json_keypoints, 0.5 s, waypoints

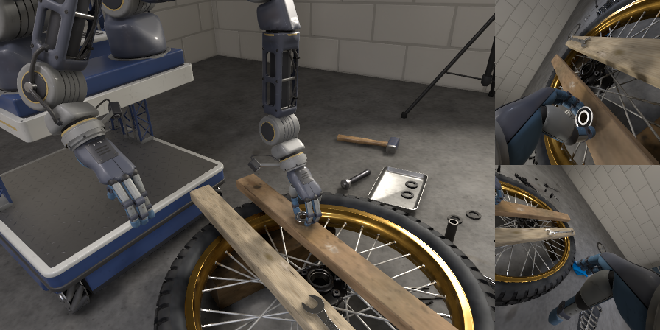R 573 -192 429, 0 0 -100, 100 0 0, 81, tips 13 -10 103, 18 89 104, 3 90 105, -11 90 102. L 689 164 224, 0 0 -100, -95 31 0, 32, tips 13 -16 104, 20 -62 105, 5 -61 105, -8 -35 48. Camera 1056 -426 775, -58 64 -50, 77 64 -7
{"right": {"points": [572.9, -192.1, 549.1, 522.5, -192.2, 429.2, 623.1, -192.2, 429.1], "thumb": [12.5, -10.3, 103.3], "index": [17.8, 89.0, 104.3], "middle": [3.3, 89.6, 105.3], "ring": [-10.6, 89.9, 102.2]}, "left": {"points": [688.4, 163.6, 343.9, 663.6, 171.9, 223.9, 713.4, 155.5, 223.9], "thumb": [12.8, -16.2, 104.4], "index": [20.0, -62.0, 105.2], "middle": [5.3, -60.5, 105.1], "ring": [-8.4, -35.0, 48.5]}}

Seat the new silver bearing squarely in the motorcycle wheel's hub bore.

{"right": {"points": [572.8, -192.0, 549.2, 522.5, -192.1, 429.2, 623.1, -192.0, 429.2]}, "left": {"points": [715.6, 135.2, 374.2, 697.9, 141.1, 254.2, 733.5, 129.4, 254.2], "thumb": [13.9, -33.0, 100.5], "index": [19.1, -55.3, 104.0], "middle": [5.1, -51.9, 102.6], "ring": [-8.4, -35.9, 46.6]}}
